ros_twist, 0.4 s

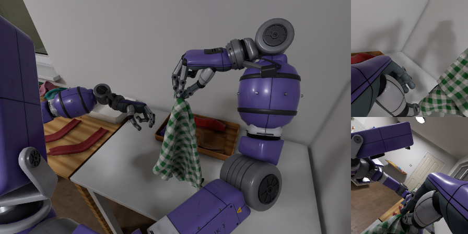R 448 -162 1238, -16 47 -87, -26 83 50, 0, tips 14 37 125, 24 48 125, 6 49 125, -10 43 56. L 521 22 1015, -56 -69 -46, -78 63 0, 29, tips 15 -24 124, 24 -69 125, 6 -69 125, -10 -40 66. Base. Camera 84 -318 1468, 71 34 -61, 41 -91 -3

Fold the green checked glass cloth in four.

right_twist: {linear: {x: 0.000, y: 0.000, z: 0.000}, angular: {x: 0.00, y: 0.00, z: 0.00}}
right_gripper: {position: 0.000}
right_thumb: {thumb_x: 0.000, thumb_y: 0.000, thumb_z: 0.000}
right_index: {index_x: 0.000, index_y: 0.000, index_z: 0.000}
right_middle: {middle_x: 0.000, middle_y: 0.000, middle_z: 0.000}
right_ring: {ring_x: 0.000, ring_y: 0.000, ring_z: 0.000}
left_twist: {linear: {x: 0.013, y: -0.090, z: 0.026}, angular: {x: 0.09, y: -0.11, z: -0.44}}
left_gripper: {position: 0.024}
left_thumb: {thumb_x: 0.000, thumb_y: -0.006, thumb_z: -0.001}
left_index: {index_x: 0.000, index_y: 0.004, index_z: -0.001}
left_middle: {middle_x: 0.000, middle_y: 0.005, middle_z: 0.001}
left_ring: {ring_x: -0.001, ring_y: 0.000, ring_z: 0.001}
cmd_vel: {linear: {x: 0.000, y: 0.000}, angular: {z: 0.000}}
